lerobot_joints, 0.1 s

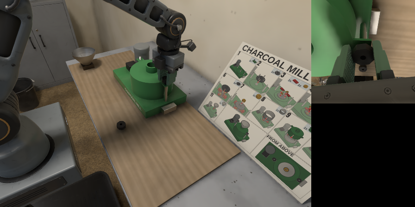R joints -2 28 94 0 58 168, 545 19 162, 0 0 -100, 25 -97 0, 31. Torso joints 474. Base. Camera 243 -420 521, 37 64 -67, 87 -50 1
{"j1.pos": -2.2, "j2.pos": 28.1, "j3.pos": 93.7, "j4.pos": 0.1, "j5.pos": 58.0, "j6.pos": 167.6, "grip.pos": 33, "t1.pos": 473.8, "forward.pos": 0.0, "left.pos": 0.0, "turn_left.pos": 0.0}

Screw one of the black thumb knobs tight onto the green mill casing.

{"j1.pos": -2.2, "j2.pos": 28.0, "j3.pos": 93.9, "j4.pos": 0.1, "j5.pos": 57.9, "j6.pos": 167.8, "grip.pos": 49, "t1.pos": 473.8, "forward.pos": 0.1, "left.pos": 0.0, "turn_left.pos": 0.0}
